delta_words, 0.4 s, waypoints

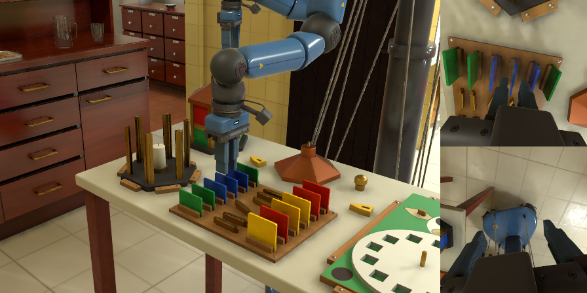R 40 321 1689, 0 100 0, 31 0 95, 94. L 19 455 1004, 0 100 0, 66 0 75, 20. Base. Camera 526, 0 38 93, 100 -1 0

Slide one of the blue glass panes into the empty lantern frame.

R right 0 L down 22 tipaway 0 B500500500
